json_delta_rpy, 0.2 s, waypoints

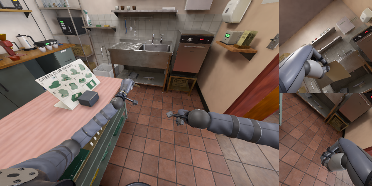R 491 -136 99, 0 1 -100, 100 0 0, 0, tips 15 41 124, 21 51 126, 4 50 125, -12 51 122, -28 53 109. L 698 198 198, 88 -8 -47, -46 4 -88, 0, tips 15 -43 123, 17 -51 126, 7 -45 63, -10 -43 56, -22 -42 51. Base. Camera 133 19 593, 75 17 -64, 23 -97 0

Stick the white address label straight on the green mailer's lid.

{"right": {"position": {"x": -0.1, "y": 0.0, "z": -0.1}, "thumb": {"thumb_x": 1.1, "thumb_y": 2.8, "thumb_z": -0.3}, "index": {"index_x": -0.5, "index_y": -3.2, "index_z": -1.1}, "middle": {"middle_x": 0.0, "middle_y": -0.4, "middle_z": -0.2}, "ring": {"ring_x": 0.0, "ring_y": -0.1, "ring_z": 0.0}, "little": {"little_x": 0.1, "little_y": 0.0, "little_z": 0.0}}, "left": {"position": {"x": 8.5, "y": -31.1, "z": 1.6}, "rotation": {"roll": 0.0, "pitch": 0.0, "yaw": -9.4}, "thumb": {"thumb_x": 5.5, "thumb_y": -32.8, "thumb_z": -19.5}, "index": {"index_x": 8.9, "index_y": 40.6, "index_z": -27.9}, "middle": {"middle_x": 0.0, "middle_y": -0.1, "middle_z": 0.0}, "ring": {"ring_x": -0.1, "ring_y": -0.2, "ring_z": -0.1}, "little": {"little_x": 0.3, "little_y": 0.0, "little_z": 0.1}}}
